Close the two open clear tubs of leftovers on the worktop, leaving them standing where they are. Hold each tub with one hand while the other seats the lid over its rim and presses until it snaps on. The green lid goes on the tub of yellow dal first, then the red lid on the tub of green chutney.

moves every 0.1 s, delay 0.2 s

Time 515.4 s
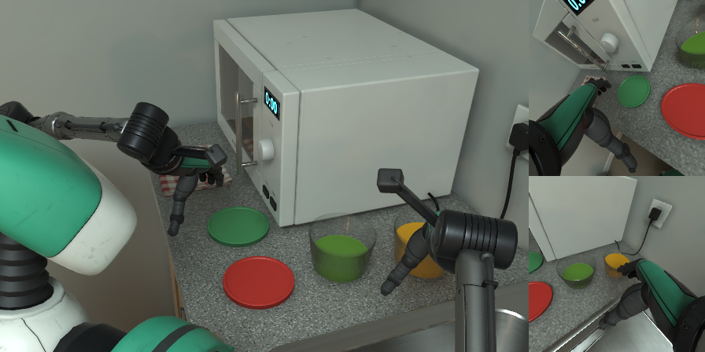C531 R551619389469589534562493578096t515488623i521606624m504606625r487607622l472604602e526607277 L473626431500600501466501406096t515530612i521375611m504374611r487375609l471380589e392599448

R511532491510506512500 L520508521501492500500t500499501i500499500m500499500e513485490
R527529502510506512500 L521505523501493500500t500495503i500503502m500503502e513495494
R538521515510506512500 L520506524500494500500t500505498i500498499m500500501e516502496
R540513525509506511500 L518509522500495500500m500501501
R539506530508506510500 L514511517501496500500i500498499
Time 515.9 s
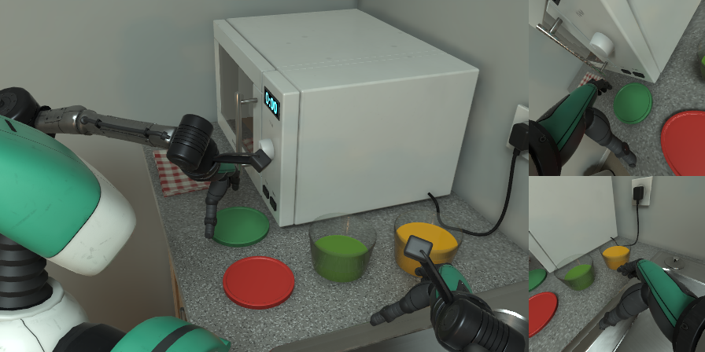C531 R554633386455571555573493568096t515488623i521606624m504606625r487607622l472604602e518612269 L483633441498600501482501402096t515527614i521377613m504375612r487375610l471380589e398592443

R536503530508505509500 L509514512501497500500
R533502528508505508500 L506516508501498500500
R530502525507505507500 L504517504
R525501521505504506500 L502515501
R519500516504503505500 L500512500
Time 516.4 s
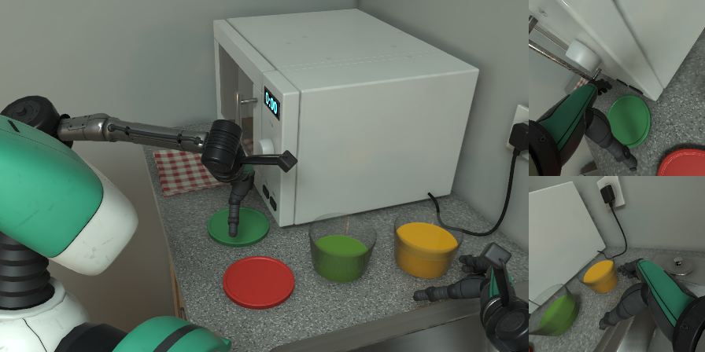C531 R574637401449552569580498560096t515488623i521606624m504606625r487607622l472604602e533618282 L490640450497600502489501401096t515531612i521377612m504375613r487375610l471380589e405595442

R512500510503502503500 L499509500
R505500505
hold
hold
hold
